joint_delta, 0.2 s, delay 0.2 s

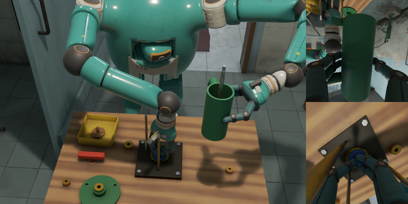R joints 121 31 -94 81 -80 78 20, 505 15 56, -6 -9 -99, -59 -80 10, 0, tips 0 -8 145, 12 6 147, -12 4 147. L joints 117 95 -97 104 10 36 -7, 574 180 310, 36 -91 -22, 93 37 0, 67, tips 0 43 145, 12 -41 146, -12 -42 147. Torso joints 372. Base. Camera 1347 -26 1049, -74 1 -67, 3 100 -1

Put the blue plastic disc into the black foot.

R499499500498500501498500t500505498i500496498m500496498 L503502500501499501507485t500453482i500540488m500541488 B500500500
